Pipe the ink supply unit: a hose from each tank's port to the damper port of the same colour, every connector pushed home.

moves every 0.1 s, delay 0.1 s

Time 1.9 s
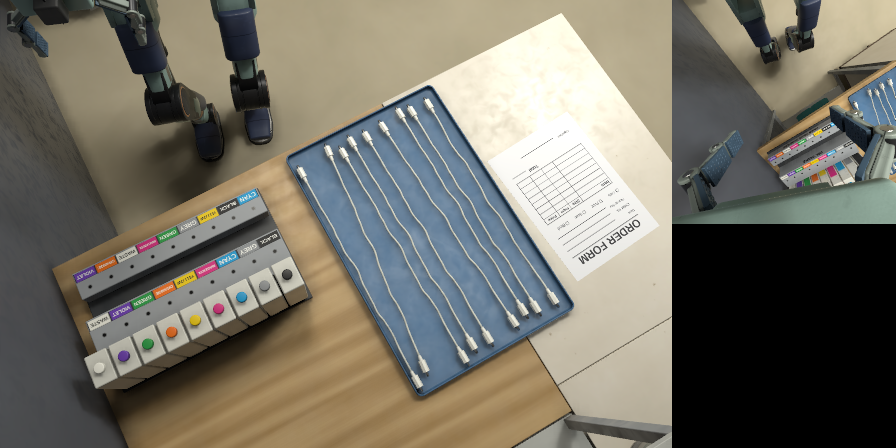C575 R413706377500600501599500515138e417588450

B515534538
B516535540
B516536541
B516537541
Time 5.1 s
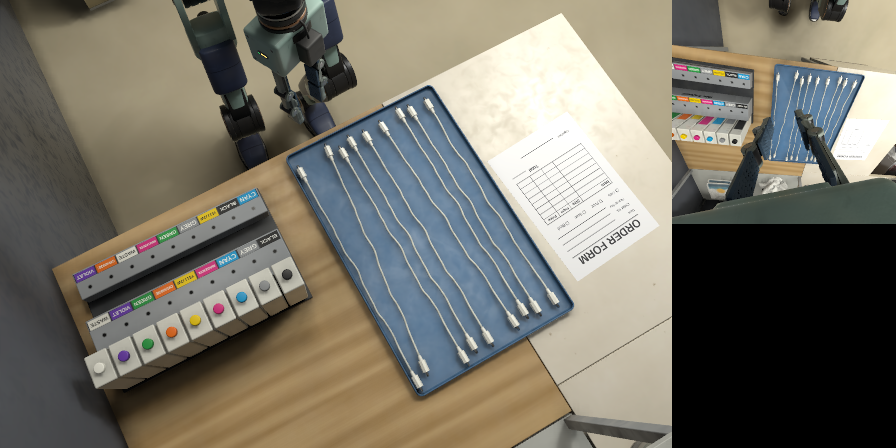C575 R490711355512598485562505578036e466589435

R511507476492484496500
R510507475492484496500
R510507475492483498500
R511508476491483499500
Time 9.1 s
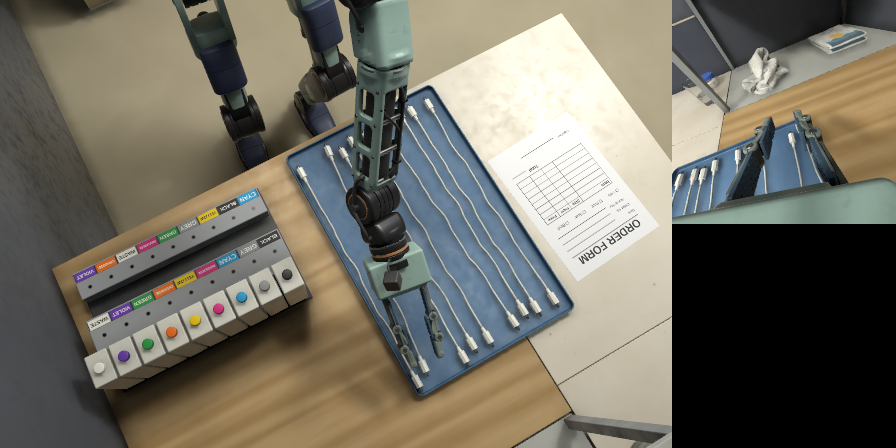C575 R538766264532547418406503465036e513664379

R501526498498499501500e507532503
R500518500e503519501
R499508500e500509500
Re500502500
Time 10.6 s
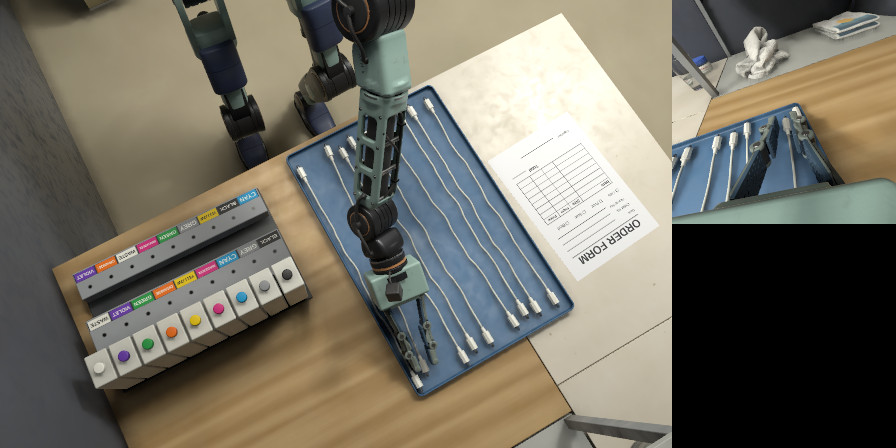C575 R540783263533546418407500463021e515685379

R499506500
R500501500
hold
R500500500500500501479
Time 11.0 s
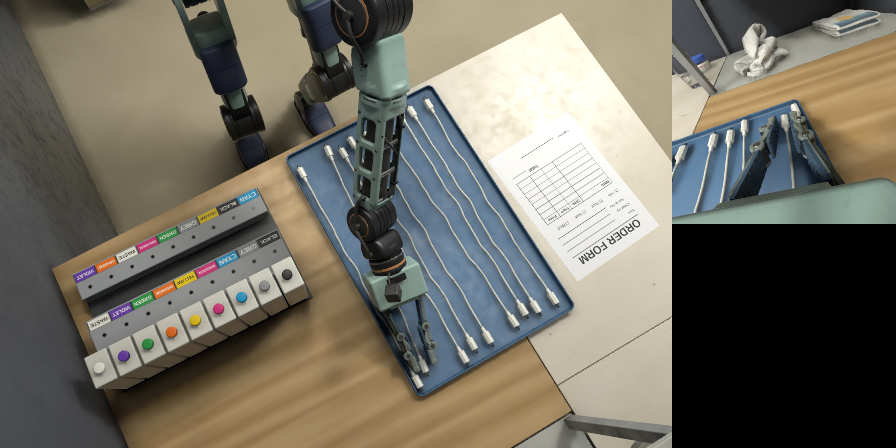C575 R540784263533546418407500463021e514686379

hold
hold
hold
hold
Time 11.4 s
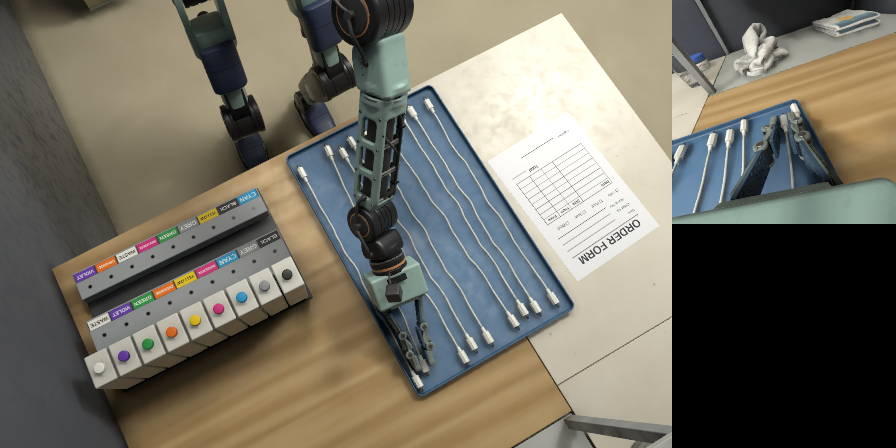C575 R540784263533547418407500463013e515686379

hold
hold
hold
R500491500
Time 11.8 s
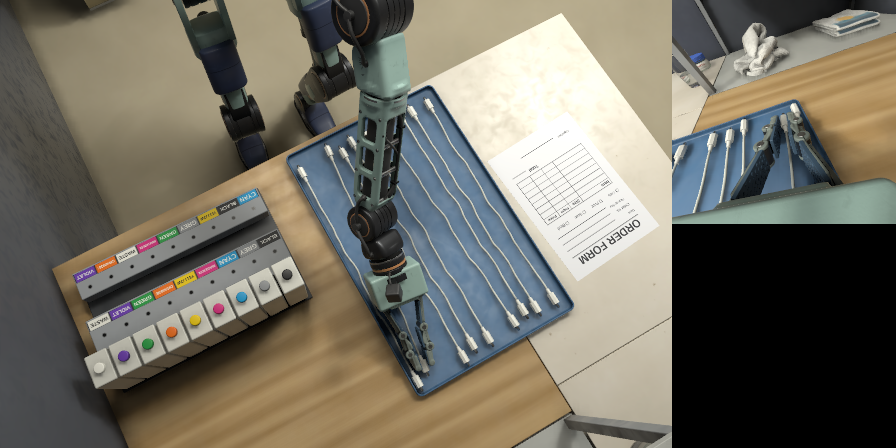C575 R540784263533547418407500463012e515686379

R499480501501500499500
R493471508504503496500
R486469516507507493500
R481470522509510491500
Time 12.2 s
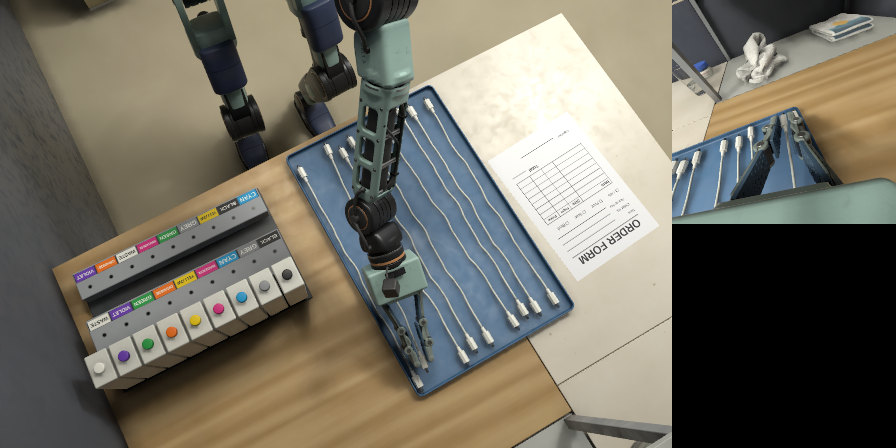C575 R536773266531549418406507468012e516671380

R478473525510511489500e490447502
R477476525510511489500e484449502
R476476525511512489500
R476476526512512489500
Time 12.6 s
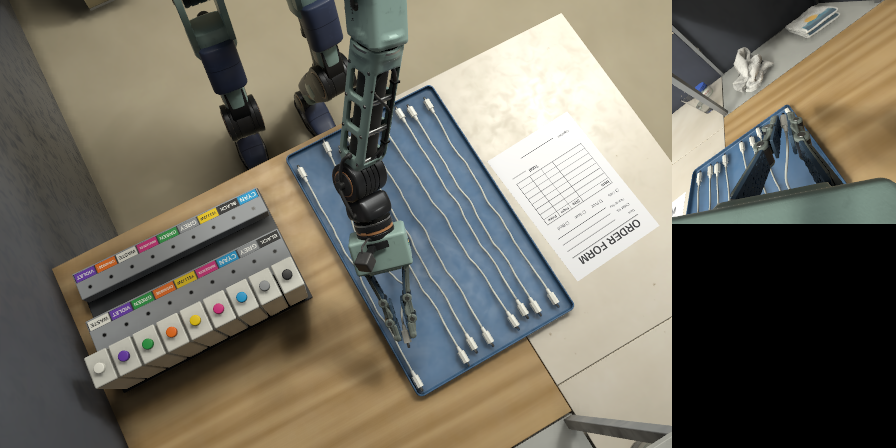C575 R527762278526556421404526487012e511649382

R477476526511511489500
R476475526511511489500
R477475525511511489500
R476476525511512489500
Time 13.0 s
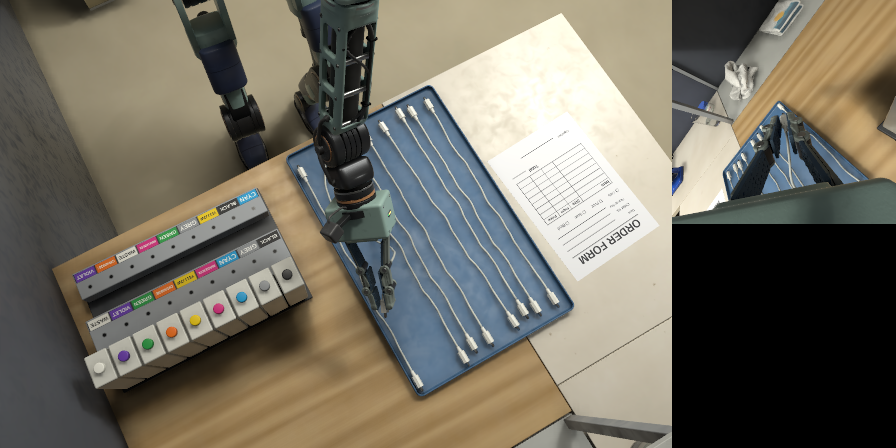C575 R517751289523564426410542508012e500630385

R475477525511512488500
R474478524510512488500
R472479523510512489500e459469512
R471480523510512489500
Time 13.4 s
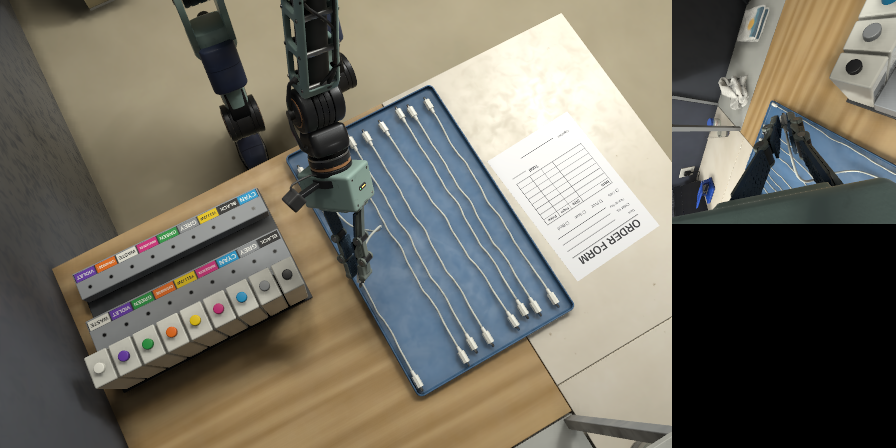C575 R506741300522570432422554531012e485615391

R469482521509512488500
R466485520509513488500
R463487519509513489500
R461488518508513489500
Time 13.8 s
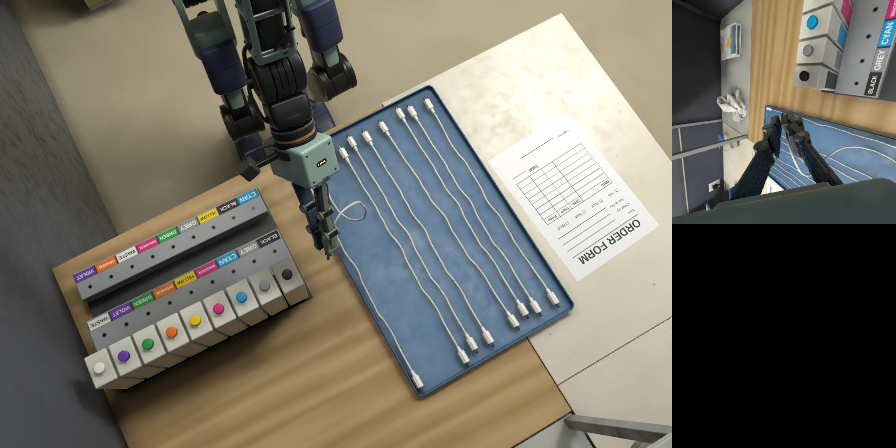C575 R494734309522574437438561550012e472608396

R460490517507513488500
R458493515507514488500
R455496513506514489500
R454498512506514489500
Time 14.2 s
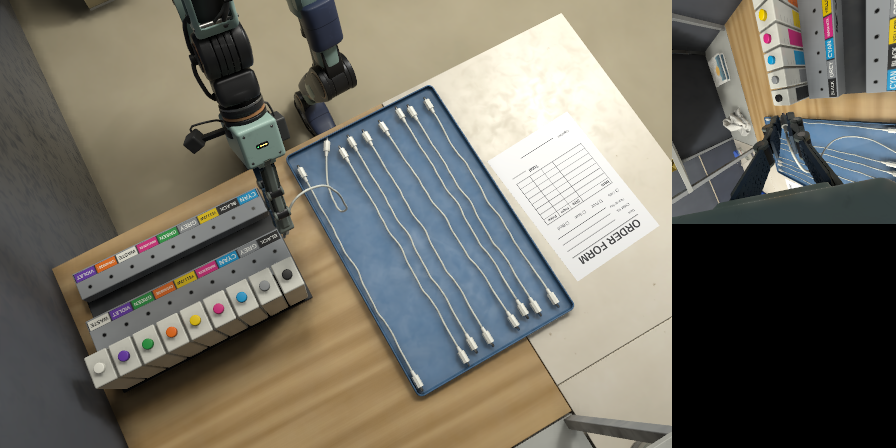C575 R476730316522577440461563567012e452602403

R452499512506515489500
R450500512505515489500
R451500511505514490500
R450500511505515490500
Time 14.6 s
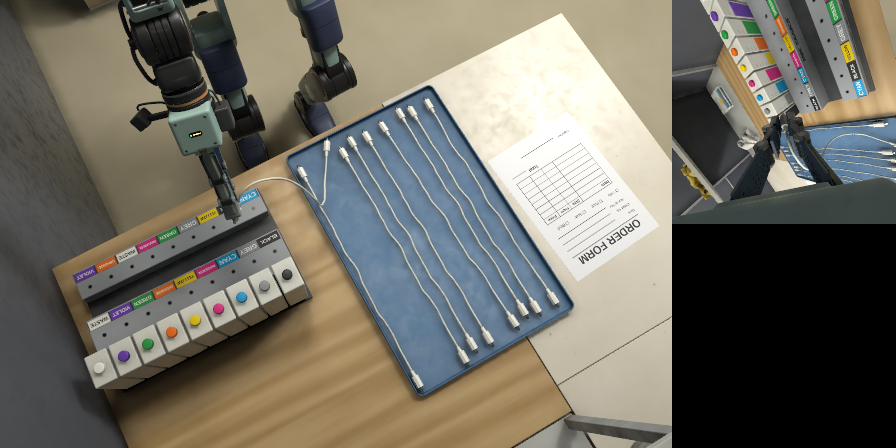C575 R454730322522578442491561579012e426604413

R449500511505516489500
R450500510505515489500
R450500509505515490500
R451500507505515490500e464520529
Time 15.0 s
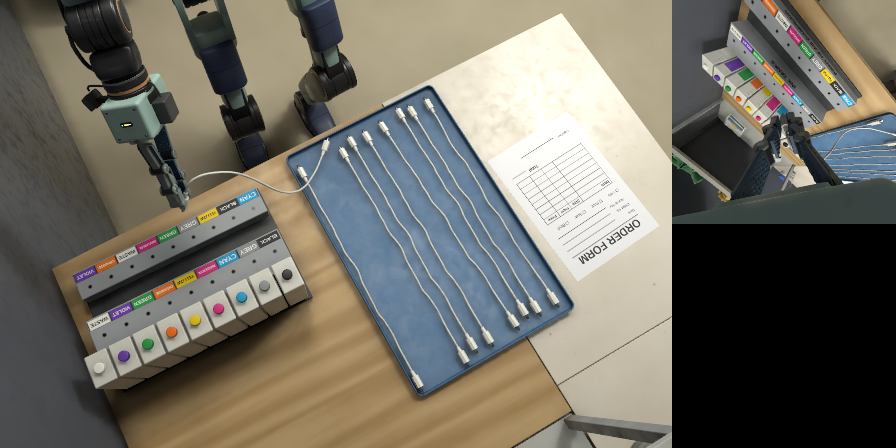C575 R435730326521579443515555582012e409609424

R452501505506516490500e470520525
R453501501506516490500e476519519
R452501499505516491500e481517513
R453502496505515491500e485516507
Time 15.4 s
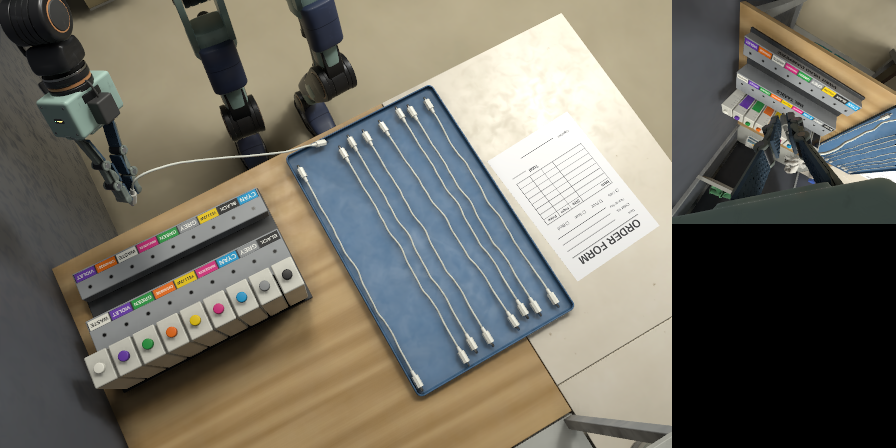C575 R412730328520581445545542578012e393620437

R455502492506515491500e489515499
R456503488507516492500e491514492
R458503485507516492500e494513486
R463504481506516492500e497512479
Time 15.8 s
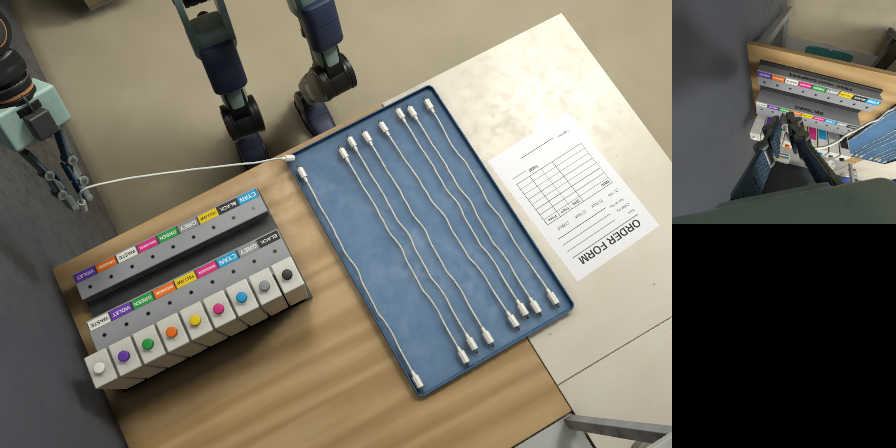C575 R392731323519584449567527569012e388627434

R467505477506516493500e499512474
R476507473506517493500
R487510468506517493500
R500513460506516493500
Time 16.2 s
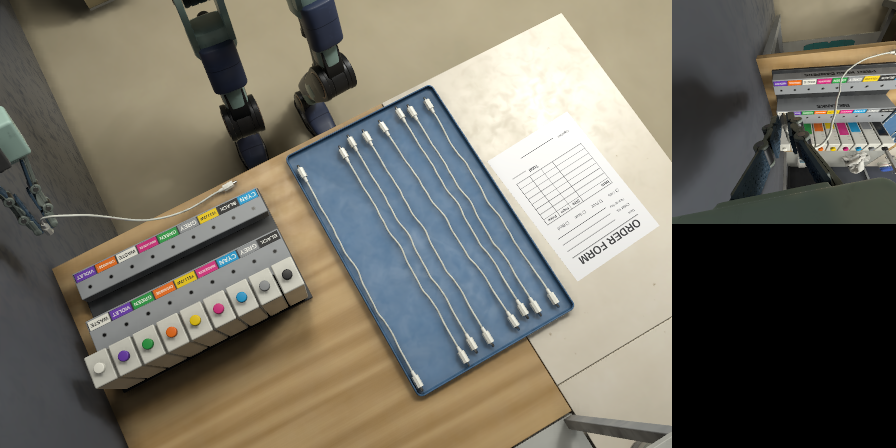C575 R382734314517586452583514554012e388632425

R512516456506515494500
R518522456505514495500
R519529460503511496500
R517538468502507498500
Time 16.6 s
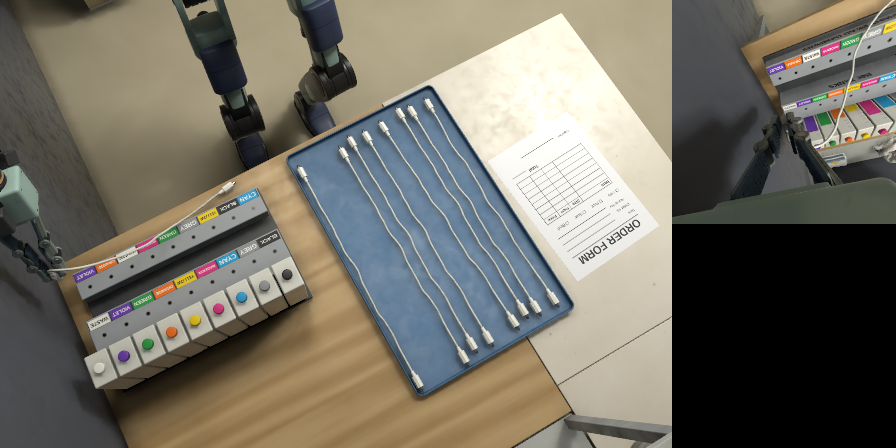C575 R387742295516589456593501536012e394640404

R514542475
R515532474499501500500
R516519471
R513508476
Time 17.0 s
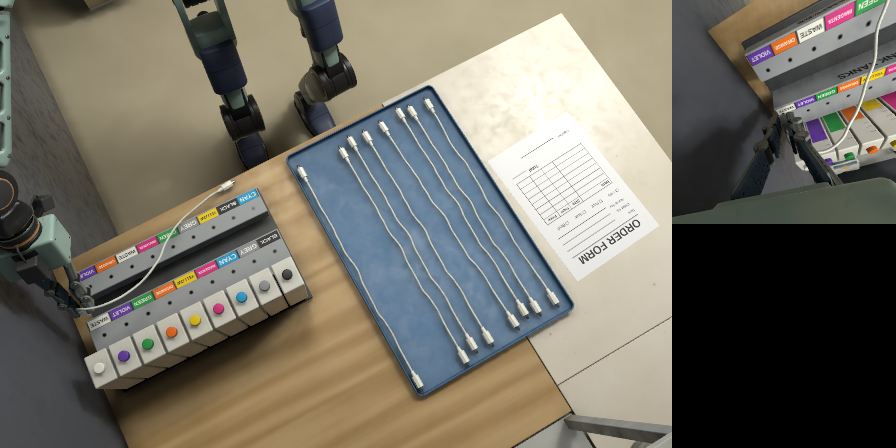C575 R394758281516589457595499532012e401656388

R509502484
R504499492
hold
hold
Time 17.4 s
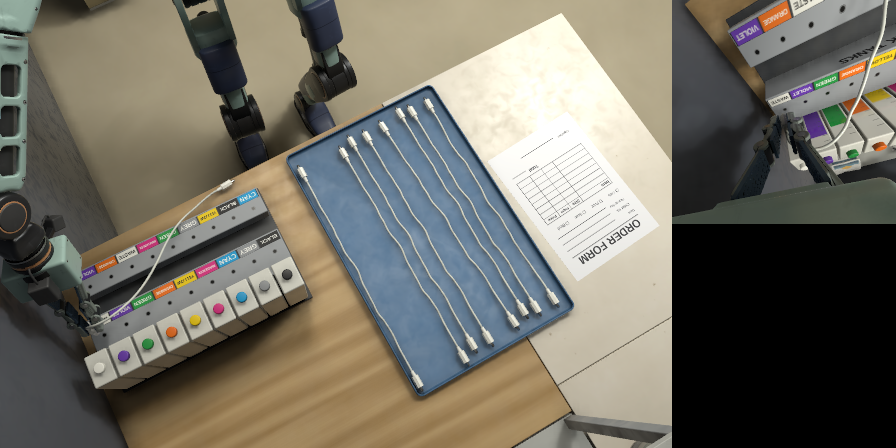C575 R396758277515589457595499532012e404659384

hold
hold
hold
hold
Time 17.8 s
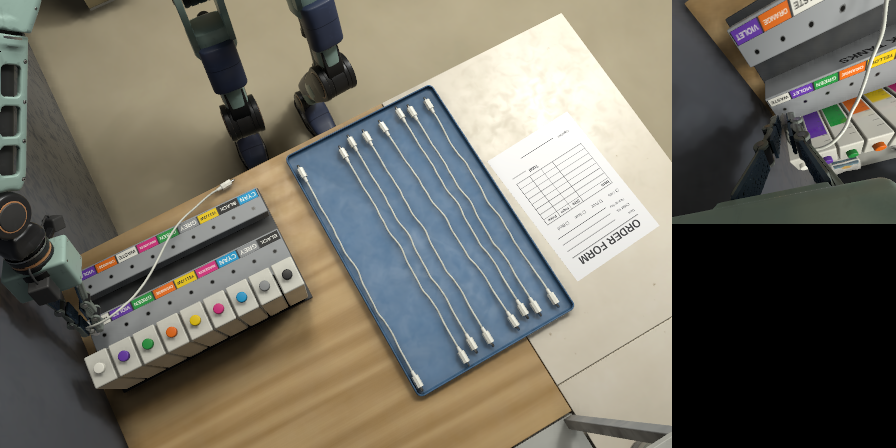C575 R396758277515589456595499532012e404659385

R502504499
R504508498501500499500
R503509498
R501508499
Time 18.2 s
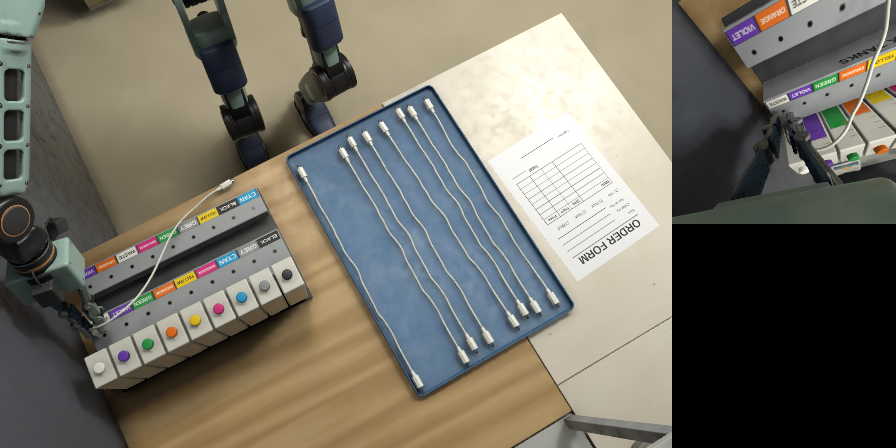C575 R397760276516589457595498532012e404660384

R500508501
R500508501
R501512502
R501517503
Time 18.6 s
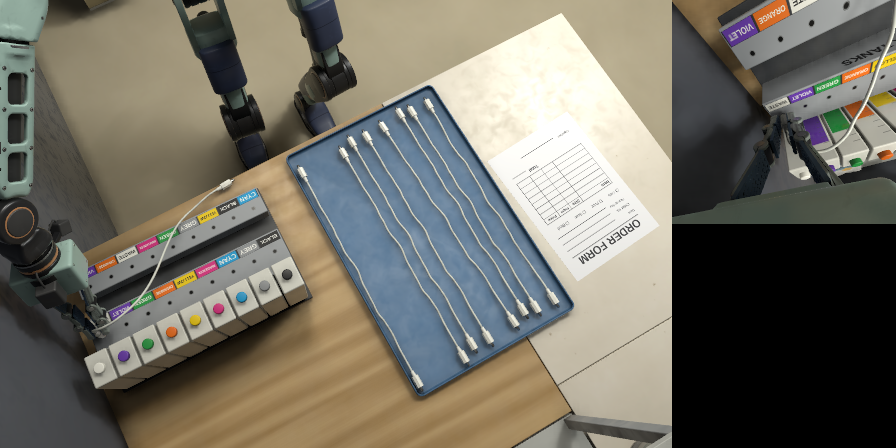C575 R398763276516588456595499532012e404663383

R501520504
R501525505
R501528505
R501528506
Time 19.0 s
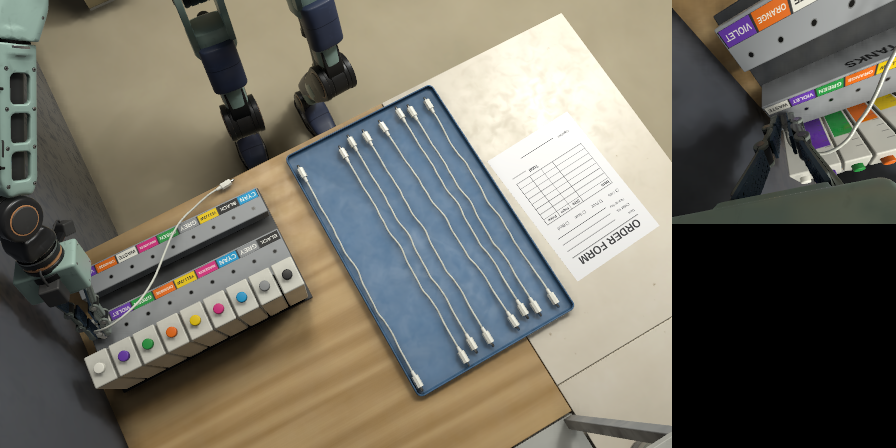C575 R398764276516587454595499531013e403664384

hold
hold
R501524505
R501518504
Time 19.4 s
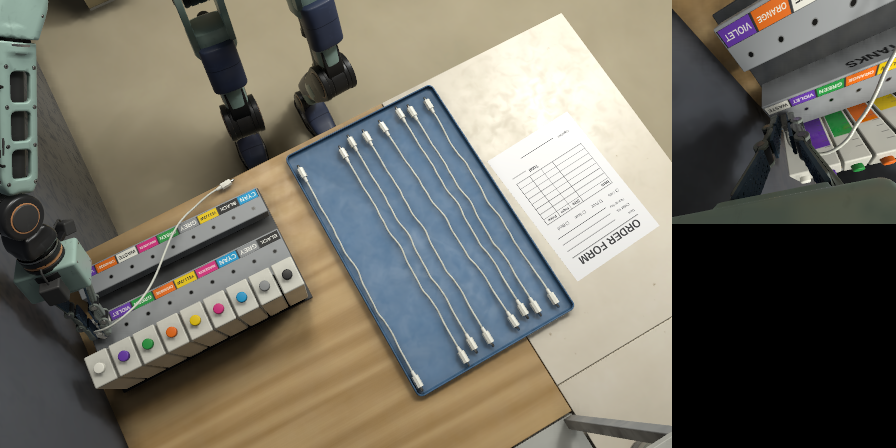C575 R398764276516587453595499531012e403664384

R501512503
R500505502
R500501501
R500498500
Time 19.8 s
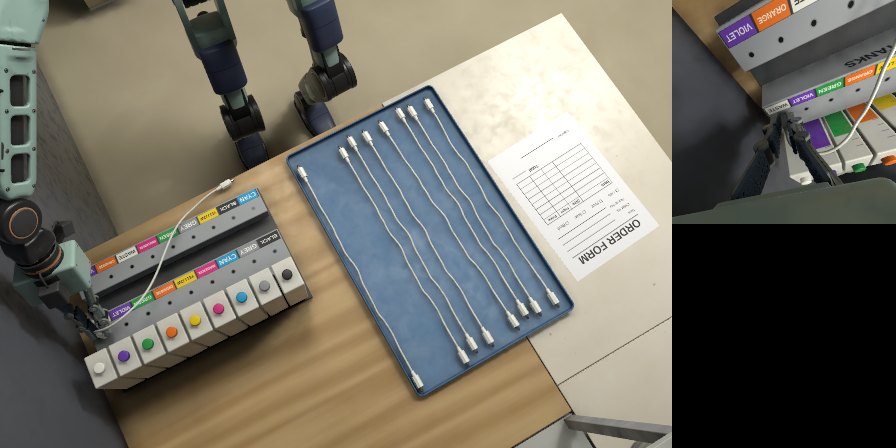C575 R398764276516588456595499532012e404663383

R500497500
hold
hold
R500497501500500499510
R500497501500500499508
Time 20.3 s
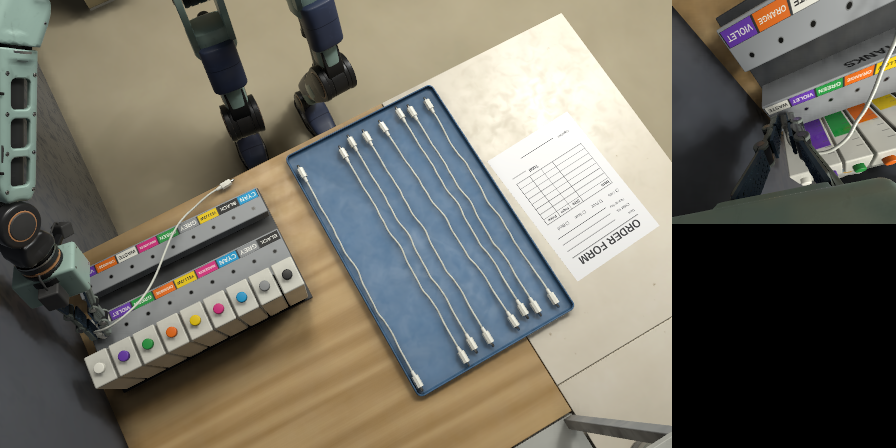C575 R398764276516589457595498532012e405663383

hold
R500501500
hold
hold
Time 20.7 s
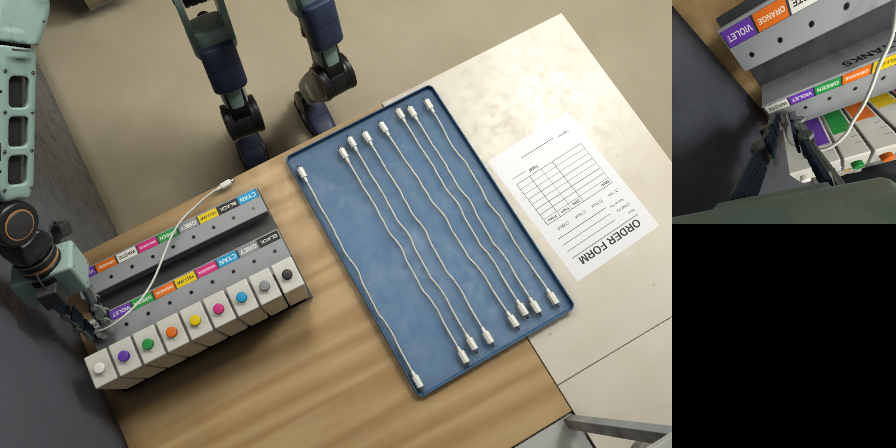C575 R398763276517589457595498532021e405663383

hold
R498491504e496492506
R497480508e493483510
R495465514501502499500e494470513
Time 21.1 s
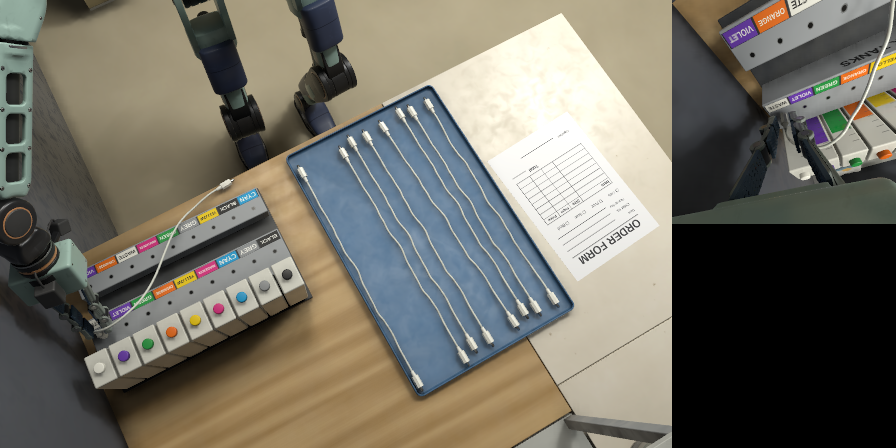C575 R397759277516589457595498532021e403660385

R496456518504503497500e496465516
R497454522507506494500e498468514
R500457523510509491500e501475510
R503464524512510490500
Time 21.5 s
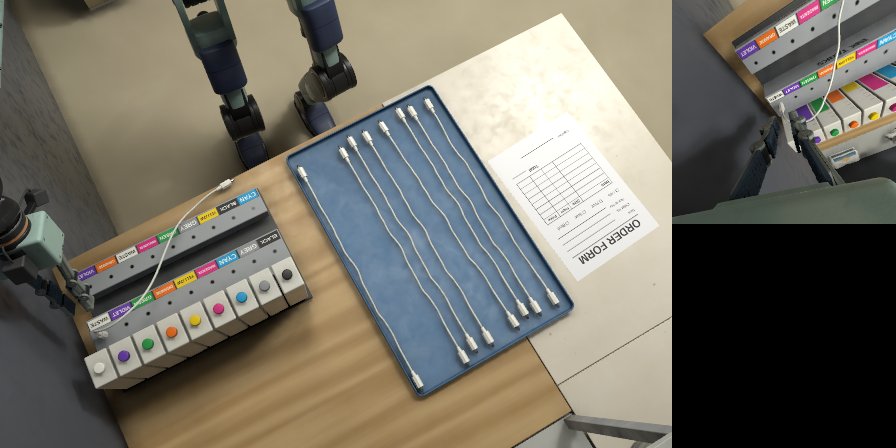C575 R396740286520591463597488522021e402645391

R505471524513510490500
R508479527514510491500
R511486529514510491500
R514493531514510492500
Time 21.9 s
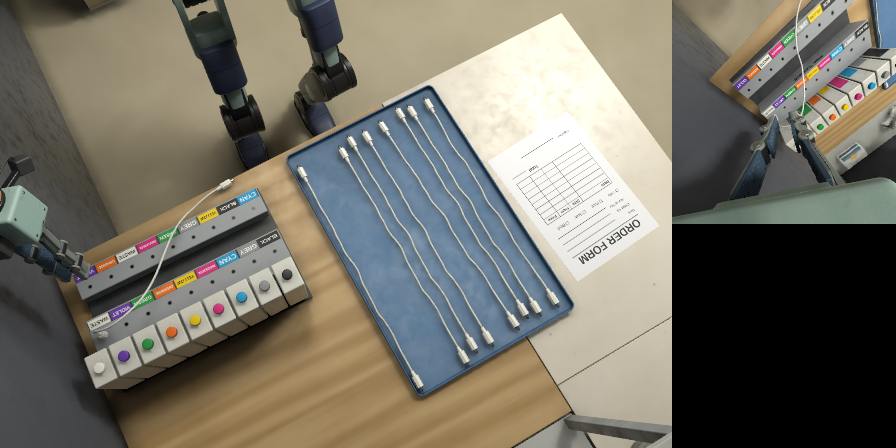C575 R399730298528593477596472503021e404639394

R515498533515510492500
R517501534515510493500
R518505535515510493500
R519507534515510493500
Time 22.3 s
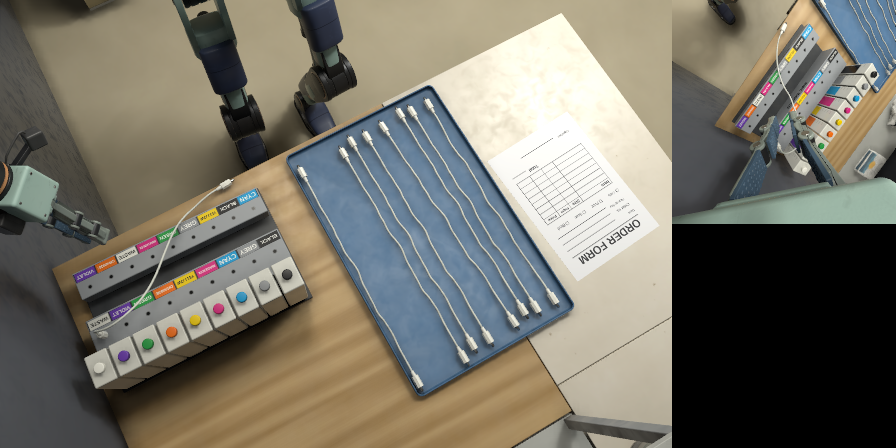C575 R406730312535593493591464481021e405634396

R520510533515510494500
R521512532516509495500
R522514531516509495516e500503498
R522516528516510495500
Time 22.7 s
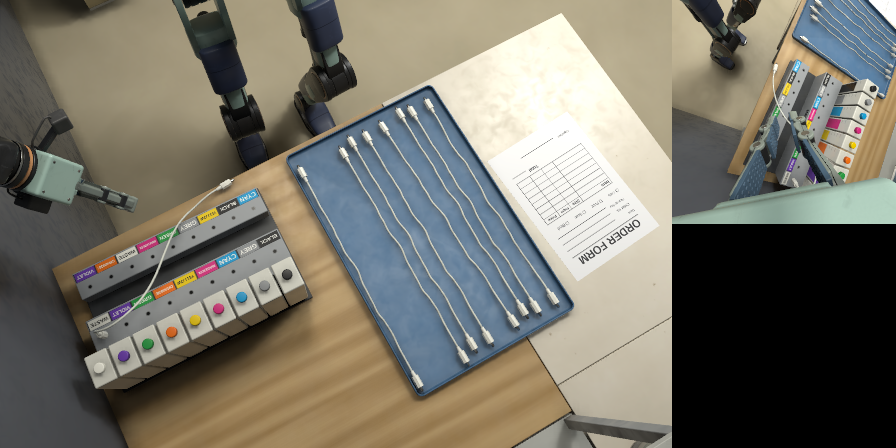C575 R416735327543590508584464459022e406632397

R522518526516510496500
R524520523516509497500
R526523521516509498500
R526525519516509498500
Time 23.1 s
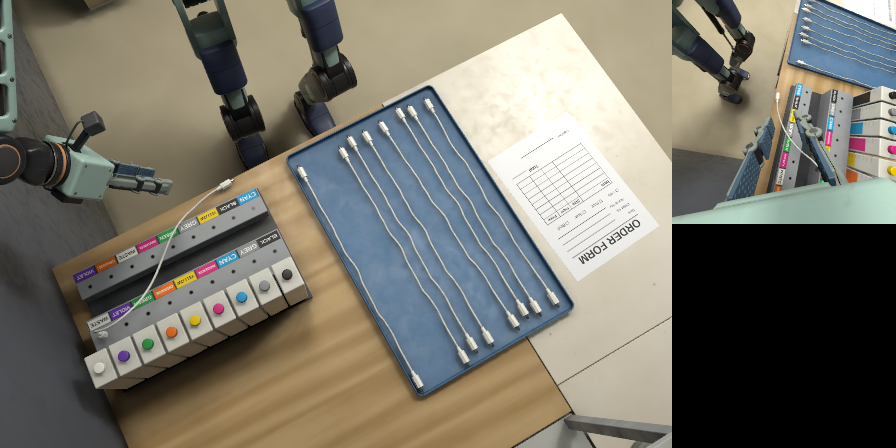C575 R425742336549585520575470441037e407635394

R527527517516508499500
R527527515516508499500
R527529515517509499500
R525532513516508500500e504529483
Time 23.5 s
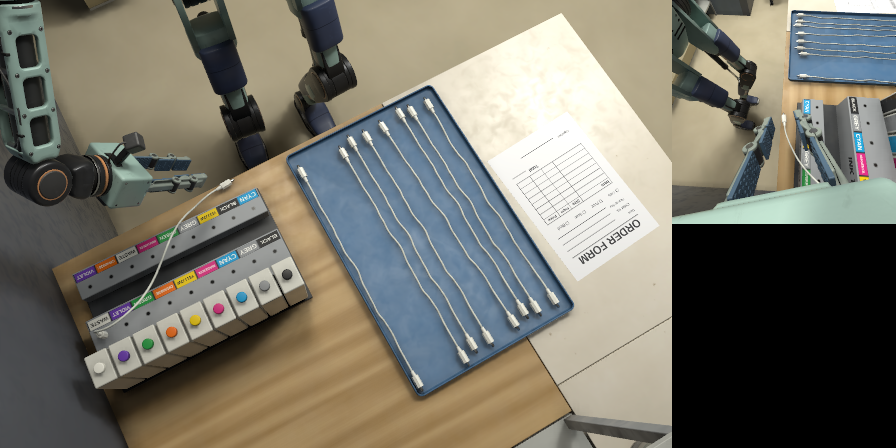C575 R438756344555576535565488425037e410645385

R522534511514507500500
R513535507509505500500
R504535502505503500500
R499527499
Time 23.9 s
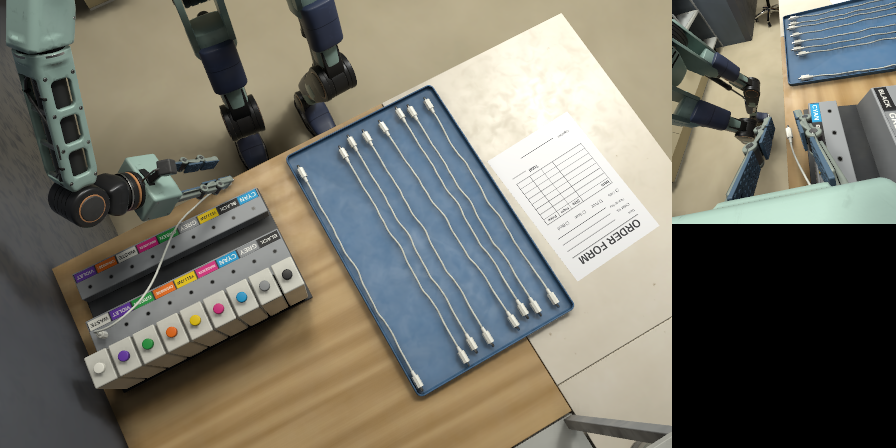C575 R444771347558569543559500419037e411660379

R499518498
R499509499
hold
hold
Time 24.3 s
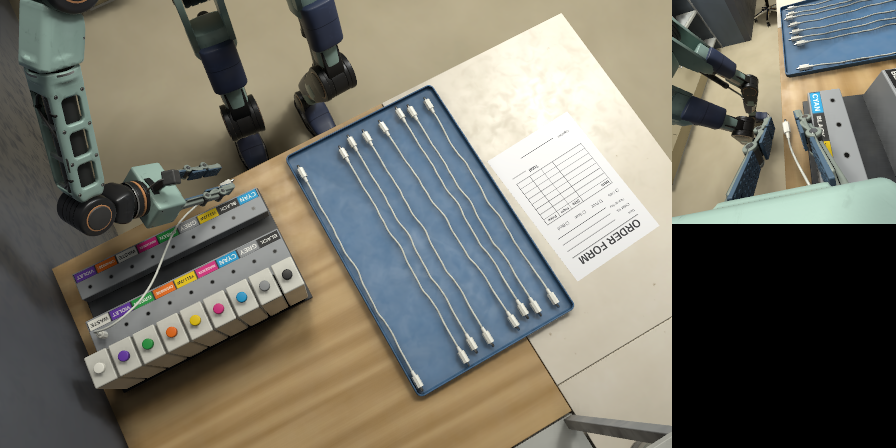C575 R444776347558569543559500419037e412664378

hold
hold
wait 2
R499505500500500499484
R498510500501501498500
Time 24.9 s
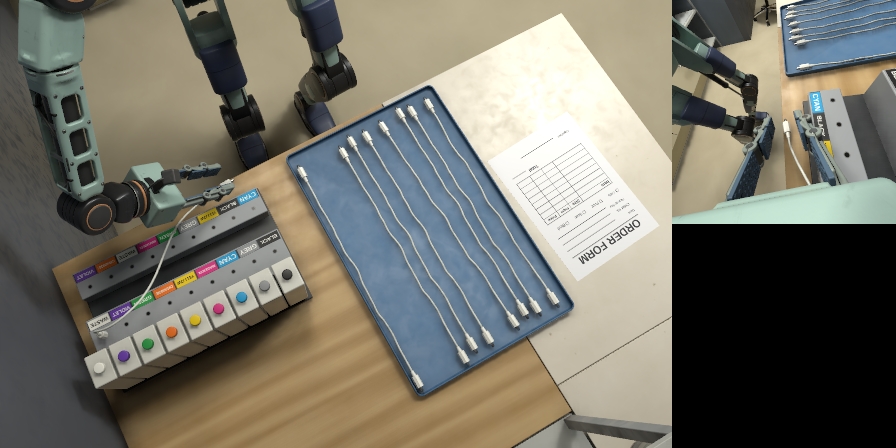C575 R444776347558569542559500419037e411665378

R498511500
R499510500
R500509500
R499508499
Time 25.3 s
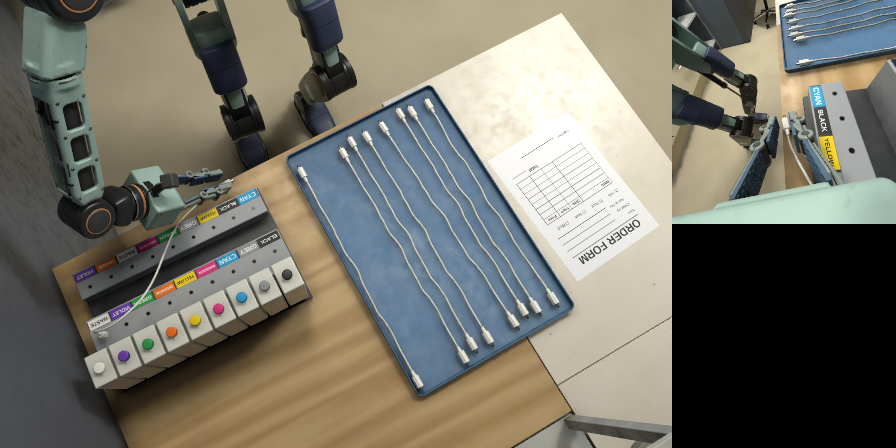C575 R443781347560568543558500419021e411670377

R499508499
R499507499
hold
hold
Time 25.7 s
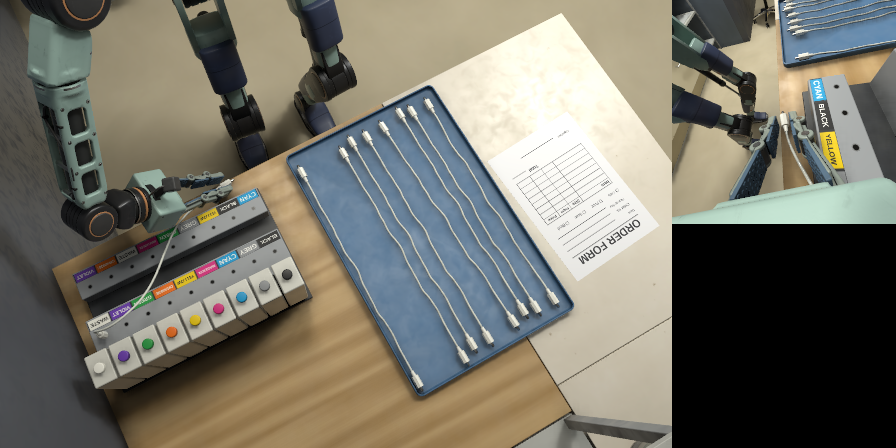C575 R443783347560568542558500418021e411672377

R500500500500500500479
hold
hold
hold
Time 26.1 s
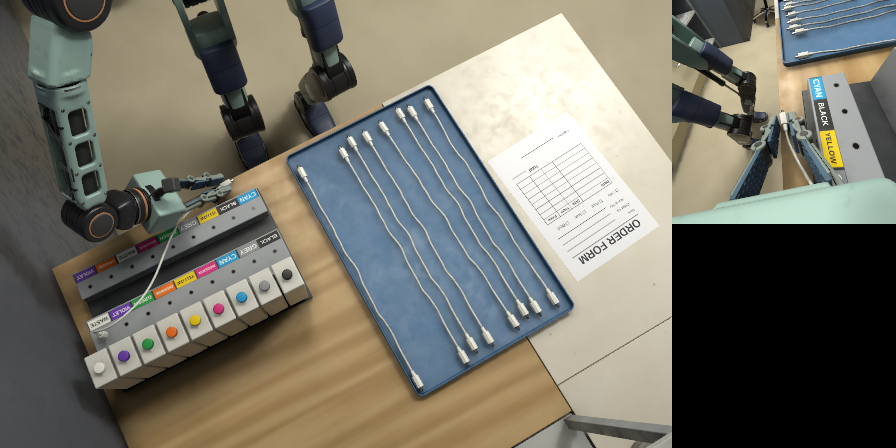C575 R443784347560568542558500418013e411672377

hold
hold
hold
hold
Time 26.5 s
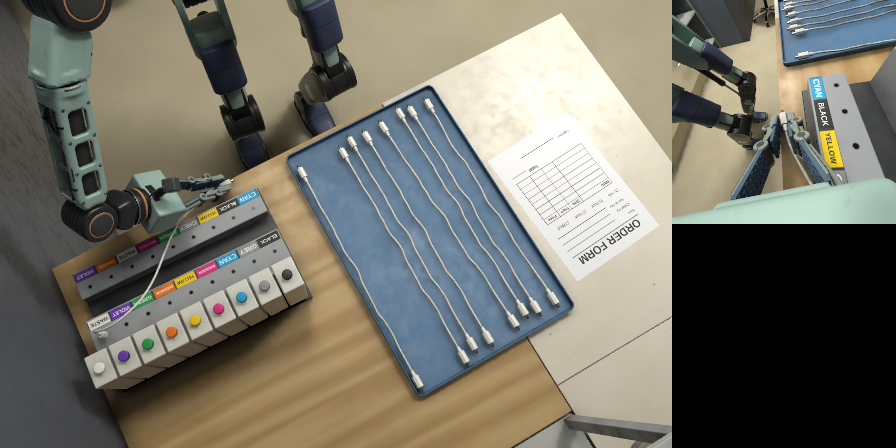C575 R443784347560568542558500418012e411672377

R500491500
R499481500499499500500
R495476499494497500500
R491476497489494500500
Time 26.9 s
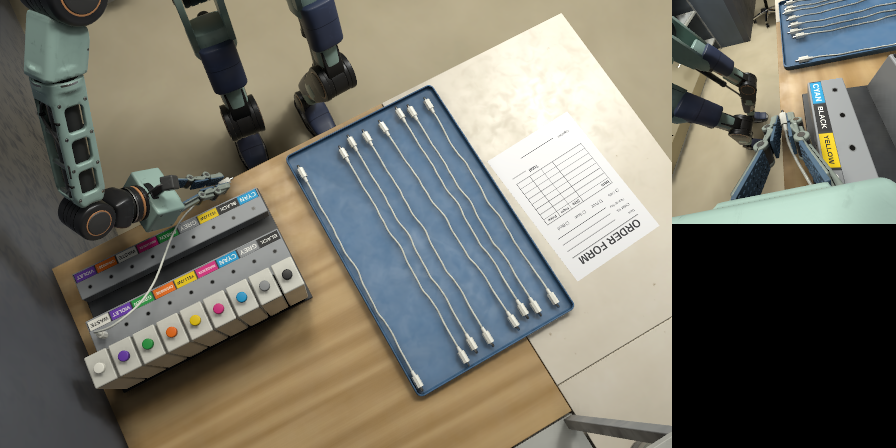C575 R442778347559569542559498419012e411665378

R488480495486492501500
R488486494485491501500e491475514
R488489494485491500500
R486489495485492500500
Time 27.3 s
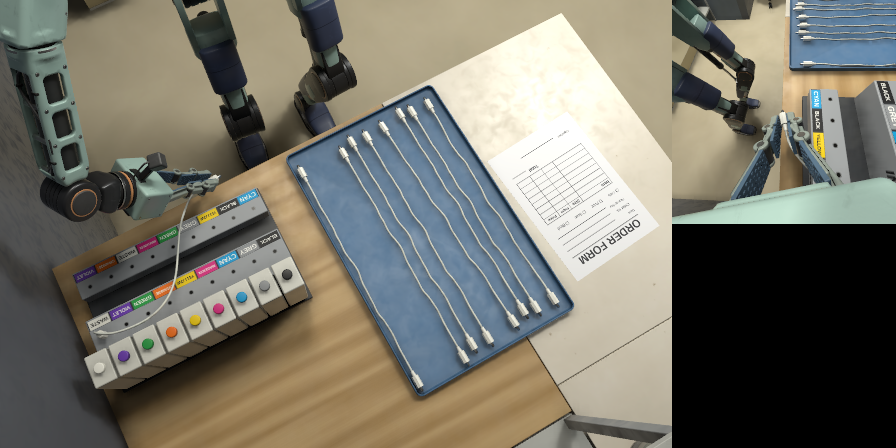C575 R438771345554577534567485427012e408655382

R486489495484492501500
R487488495484491501500
R487488495484491501500
R487489494484491501500
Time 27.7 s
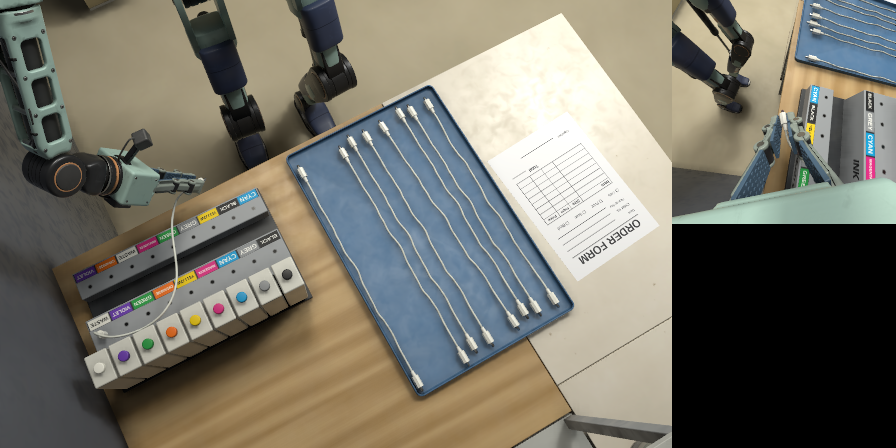C575 R432766343550584521576470442012e404646390

R487490495485492501500
R487490494485492501500
R487491494484491502500
R487492494484491502500
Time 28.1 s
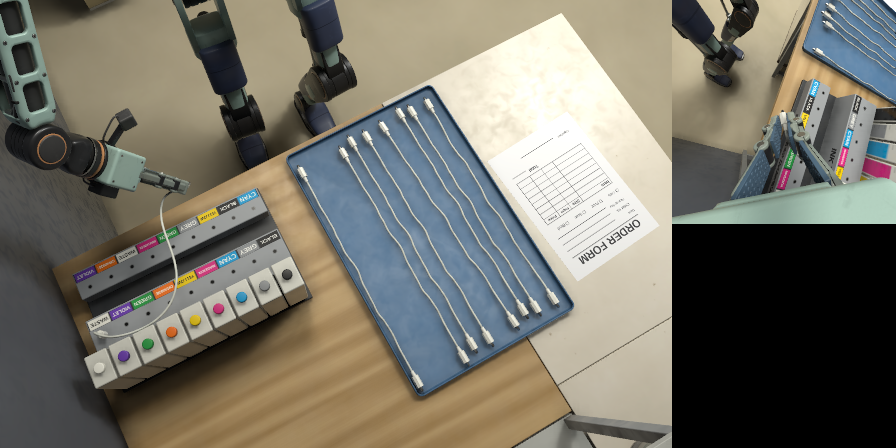C575 R426761340546589505584459464012e399637400

R487492494485491503500
R486494494485491503500
R486495494485491503500
R486496494485490504500
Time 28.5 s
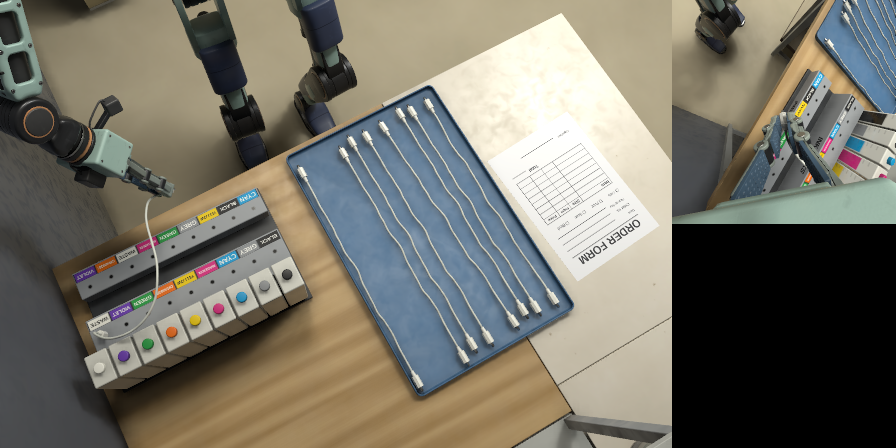C575 R420758337542590490589457486012e395635409

R486498494485490505500
R486499493485491505500
R487501494486491505500
R486503494486491507500
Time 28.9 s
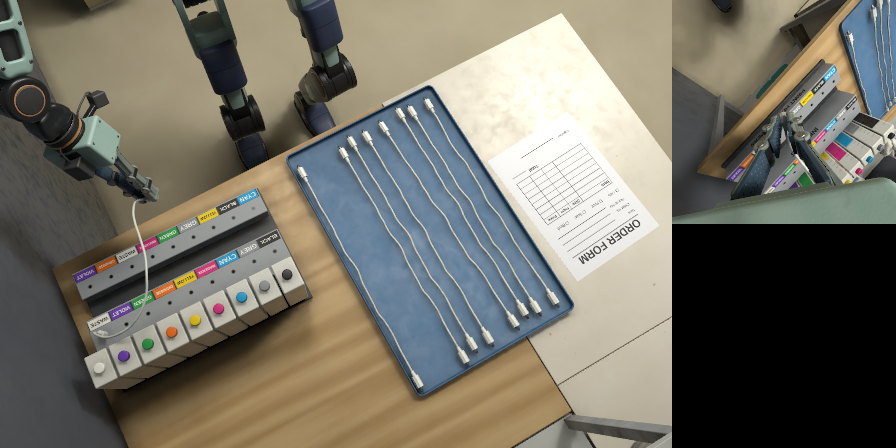C575 R415758335539589477592462506012e391635415

R486505493486491508500
R486506493487491508500
R486507493487491508500
R486508492487491509500
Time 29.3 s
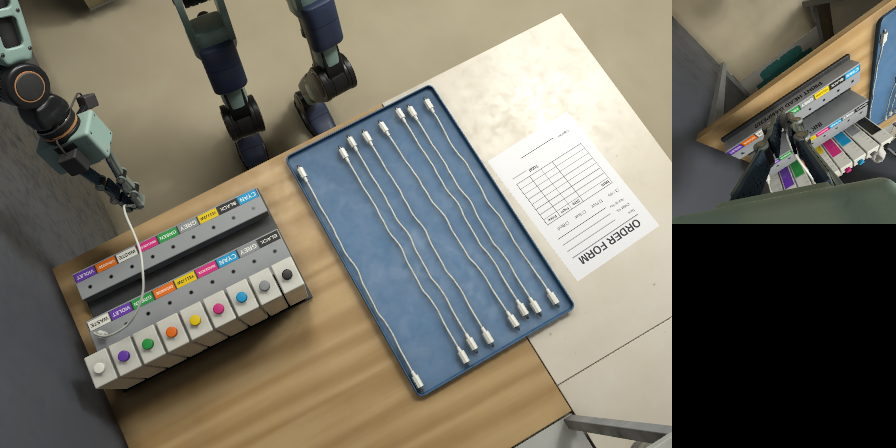C575 R409759332533587464593476526012e386638421

R486509489487491509500
R488508484487492508500
R494507475491494506500
R500506468495497504500
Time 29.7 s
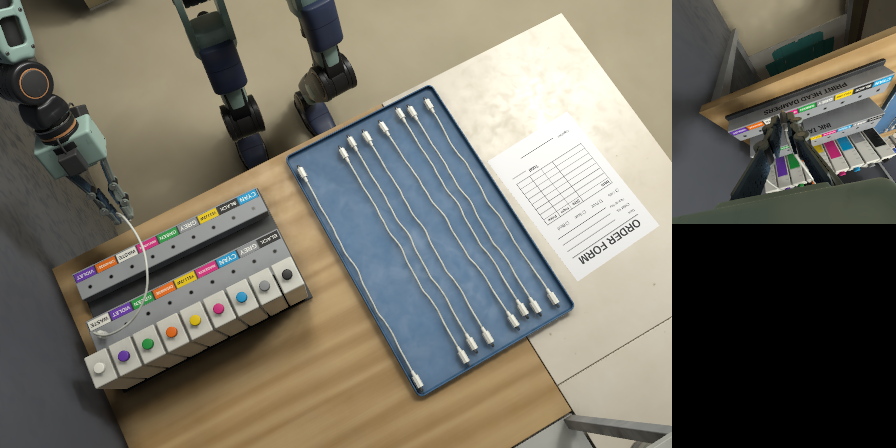C575 R402764325527582450590496543012e381647424

R505505464498499502500
R505503466
R504502474
R503501483
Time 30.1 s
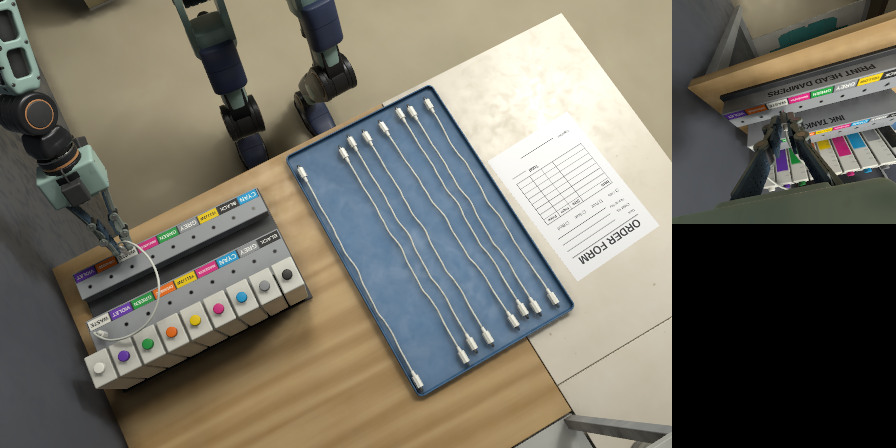C575 R404765310526582449589500545012e384652413

R502501493
R501500498
hold
hold
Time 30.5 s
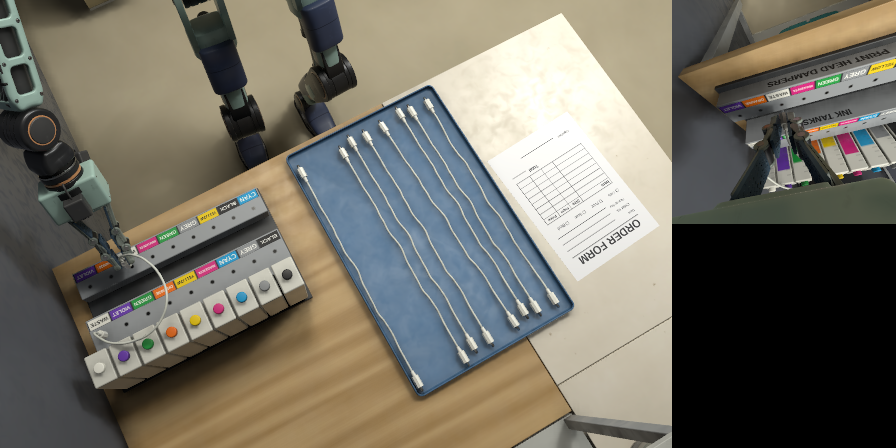C575 R405766307526582448590500545012e385652411

hold
hold
hold
R500504501
R500509501
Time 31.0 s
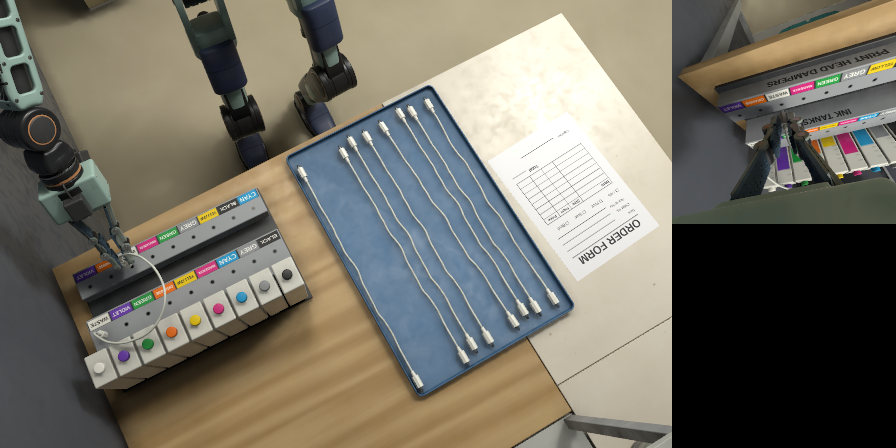C575 R405766308526582448590500545012e385653411

R500510501
R500509501
R500509501
R501511502
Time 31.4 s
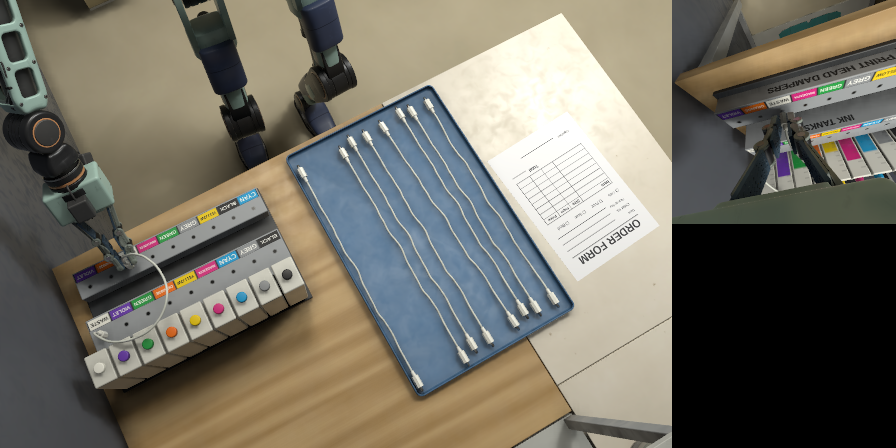C575 R405770308526581448590500545012e384655411

R501515503
R501520503
R501523504
R501524504
